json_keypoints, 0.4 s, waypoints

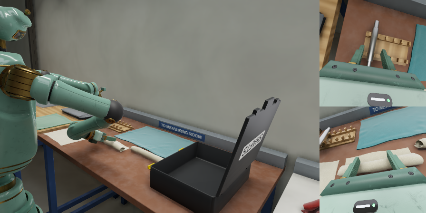R 491 -133 42, 91 0 -42, 0 -100 0, 78. L 668 130 100, 57 1 -82, 0 -100 -1, 48. Base. Camera -206 -1066 509, 75 62 -24, 65 -76 4
{"right": {"points": [381.6, -132.4, 92.1, 490.7, -83.6, 41.8, 490.4, -181.8, 41.8]}, "left": {"points": [600.3, 128.6, 198.4, 668.4, 95.4, 99.3, 668.5, 163.8, 100.1]}, "base": [0.0, 0.0, 0.000]}

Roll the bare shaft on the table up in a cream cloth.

{"right": {"points": [373.4, -132.1, 89.0, 482.8, -83.6, 39.1, 482.3, -181.7, 39.1]}, "left": {"points": [600.5, 128.6, 198.1, 668.7, 95.4, 99.0, 668.8, 163.8, 99.7]}, "base": [0.0, 0.1, 0.000]}
